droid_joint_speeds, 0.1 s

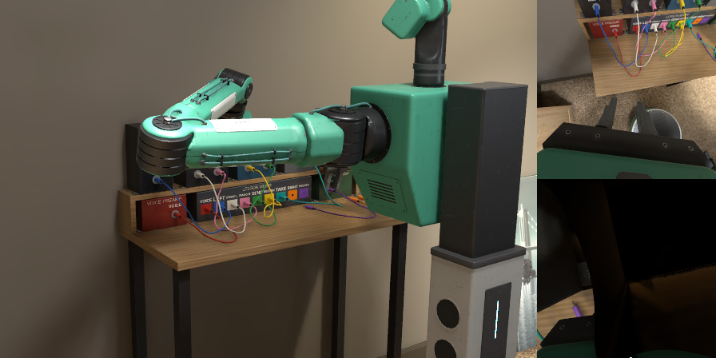R joints 81 40 -93 75 72 -65 42, 765 -304 58, 33 -3 -95, -5 -100 1, 32. L joints 97 85 -77 140 89 -80 36, 433 326 287, 44 -15 -88, -35 -94 -1, 34. Torso joints 667. Base. Camera -1108 1250 632, 80 -55 -22, -56 -83 1

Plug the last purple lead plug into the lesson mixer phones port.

[0.03, 0.03, 0.01, 0.05, 0.01, -0.05, 0.01, 0.71, 0.00, 0.01, 0.00, 0.00, 0.00, 0.00, -0.01, 0.69, 0.000, 0.000, 0.000, 0.00]
